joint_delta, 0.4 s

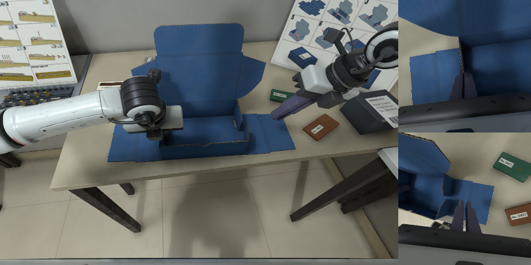R joints 81 62 -86 106 -88 64 38, 497 -217 893, 22 36 -91, 13 -93 -34, 6. L joints 64 31 -79 110 -133 91 80, 483 107 819, 36 3 -93, 9 -100 0, 2. Torso joints 337. Base. Head 0 54. Camera 143 0 1297, 59 0 -81, 0 -100 0

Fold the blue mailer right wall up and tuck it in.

R448424535161722606190494 L500497497497497503502498 B500500500
